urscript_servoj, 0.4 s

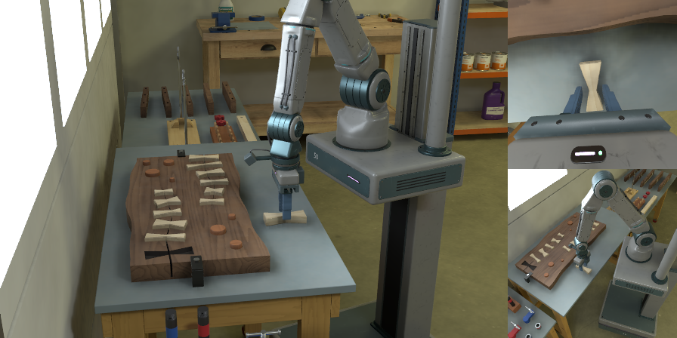R joints -21 32 3 135 -8 14 47, 378 140 32, -1 -1 -100, -28 -96 1, 37. Torso joints 575. Base. Camera 1081 1448 723, -40 -84 -36, -90 43 0
servoj([-0.3665, 0.5586, 0.0556, 2.3497, -0.1314, 0.2522, 0.8290])
rq_move(168)
set_torso([0.575])
set_base([0.000, 0.000, 0.0000])

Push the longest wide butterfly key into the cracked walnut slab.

servoj([-0.3711, 0.5748, 0.0501, 2.3501, -0.1332, 0.2335, 0.8306])
set_base([0.000, 0.000, 0.0004])
